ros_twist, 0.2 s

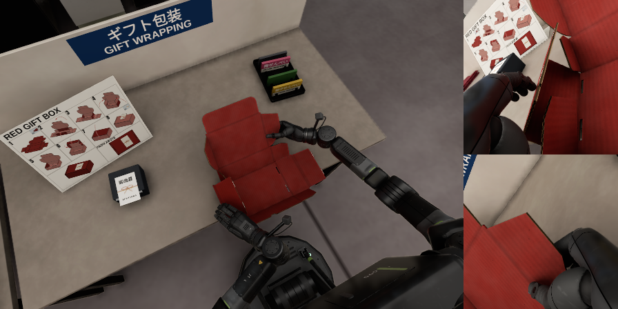R 593 -113 887, 10 99 -4, 92 -11 -38, 0, tips 16 41 123, 22 56 124, 5 50 124, -12 47 119, -27 52 109. L 363 149 841, 32 14 -94, -86 -37 -35, 96, tips 14 22 117, 21 -115 118, 4 -117 118, -13 -116 116, -28 -115 95. Base. Camera 233 237 1818, 34 -18 -92, -44 -90 1

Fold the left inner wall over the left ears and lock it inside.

right_twist: {linear: {x: -0.018, y: -0.001, z: 0.011}, angular: {x: 0.03, y: -0.12, z: 0.00}}
right_gripper: {position: 0.000}
right_thumb: {thumb_x: 0.000, thumb_y: 0.000, thumb_z: 0.000}
right_index: {index_x: 0.000, index_y: 0.000, index_z: 0.000}
right_middle: {middle_x: 0.000, middle_y: 0.000, middle_z: 0.000}
right_ring: {ring_x: 0.000, ring_y: 0.000, ring_z: 0.000}
right_little: {little_x: 0.000, little_y: 0.000, little_z: 0.000}
left_twist: {linear: {x: 0.007, y: -0.009, z: 0.013}, angular: {x: -0.02, y: 0.02, z: 0.00}}
left_gripper: {position: 0.096}
left_thumb: {thumb_x: 0.000, thumb_y: 0.000, thumb_z: 0.000}
left_index: {index_x: 0.000, index_y: 0.008, index_z: 0.008}
left_middle: {middle_x: 0.000, middle_y: 0.010, middle_z: 0.004}
left_ring: {ring_x: 0.000, ring_y: 0.019, ring_z: 0.011}
left_little: {little_x: 0.002, little_y: 0.032, little_z: 0.023}
cmd_vel: {linear: {x: 0.000, y: 0.000}, angular: {z: 0.00}}
